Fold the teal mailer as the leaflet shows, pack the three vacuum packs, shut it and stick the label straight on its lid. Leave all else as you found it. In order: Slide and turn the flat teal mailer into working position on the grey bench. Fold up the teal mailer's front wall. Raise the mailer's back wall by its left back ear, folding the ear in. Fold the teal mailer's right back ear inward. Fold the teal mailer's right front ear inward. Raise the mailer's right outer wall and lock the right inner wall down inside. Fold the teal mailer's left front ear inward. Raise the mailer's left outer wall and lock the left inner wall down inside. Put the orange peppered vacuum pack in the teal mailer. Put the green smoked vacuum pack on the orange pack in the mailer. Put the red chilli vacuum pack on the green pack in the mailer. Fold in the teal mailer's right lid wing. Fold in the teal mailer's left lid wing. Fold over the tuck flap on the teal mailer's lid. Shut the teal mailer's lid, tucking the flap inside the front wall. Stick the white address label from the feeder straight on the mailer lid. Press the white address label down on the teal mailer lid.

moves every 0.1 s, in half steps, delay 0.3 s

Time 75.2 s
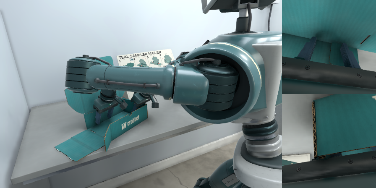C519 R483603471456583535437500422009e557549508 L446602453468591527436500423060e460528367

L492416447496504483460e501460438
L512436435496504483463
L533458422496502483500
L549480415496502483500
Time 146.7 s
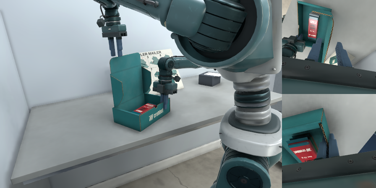C519 R520598463491599489578500437003e590548507 L468530466500600500424500565032e476474391

L498524500501500502500
L500510500508500510500
L500510498516500520500
L500510498521500526500e494468464
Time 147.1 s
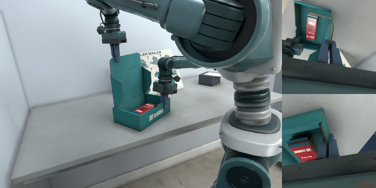C519 R520598463491599489578500437003e590548507 L467537465499600501423498564003e474477390

L500512498521500526500
L500512498521500526500
L500514498522502526500
L498514500522502526500
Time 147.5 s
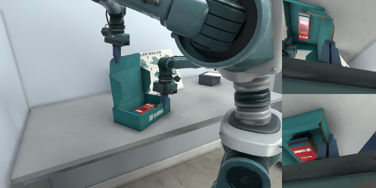C519 R520598463491599489578501437003e590548507 L468537465482597515425477562002e473471383

L498516500521500526500
L498516500521500526500e512478495
L499518498521500526500e513480499
L498518500521500526500e509488504
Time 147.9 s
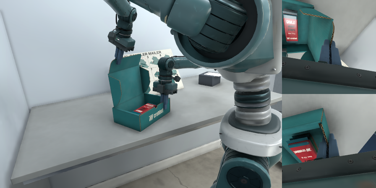C519 R520598462491599489578500437003e590548507 L468538465464588530432453556002e473466379

L496518499519500523500e506496510
L496520499519500523500
L494520499519500523500
L494520499519500523500
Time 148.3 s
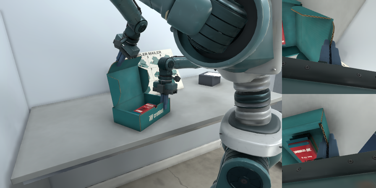C519 R520598463491599489578500437003e590548507 L468539465448573544444432547002e476462379

L494522499519500523500
L494522501519500523500
L492522500519500523500
L492522500519500523500e485558521
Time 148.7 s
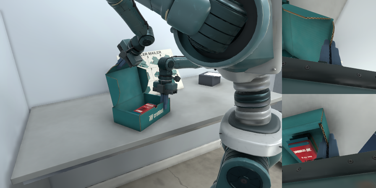C519 R520598463491599489578500437003e590548507 L468542465435553555459415534002e475466383

L494522501518500521510e480566516
L497520497509500513506e479554503
L501520494e486536499
L501524494e492526500
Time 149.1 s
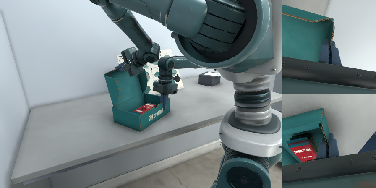C519 R520598463491599489578500437003e590548507 L467545466427531562476405520003e473477389

L503534495499498498505e489536502
L503542495e491542504
L503548495497500497521e491546502
L499542498e492542500
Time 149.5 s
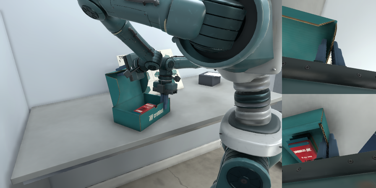C519 R520598463491599489578500437003e590548507 L468548465426528562479404518011e470484389

L496536501499500498509e492542498
L496542501e493544496
L493542502e493542494
L493546504e492536492
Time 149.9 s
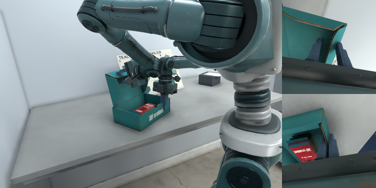C519 R520598463491599489578501437003e590548507 L468555465426527562479404517043e469493389

L493550504e495536495
L496550501
hold
hold
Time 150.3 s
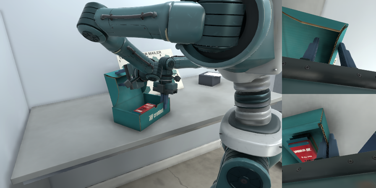C519 R520598462490599490578501437003e590549507 L466555466425522563483403514047e467498388

L506544493
L519520482
R500502500500500498532 L532490469
L537456468
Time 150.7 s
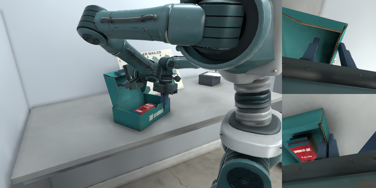C519 R520598462490599490578501437003e590549507 L466555466425522563483402514047e467499387

L529426472e498444481
L519446482
L508480494
hold
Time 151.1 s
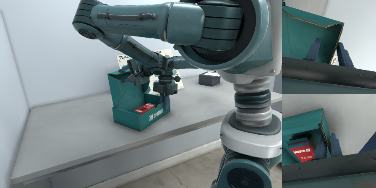C519 R520598462491599490578501437020e590549507 L474547460427529562478404518040e466491384

R498500501
L500500500
hold
hold
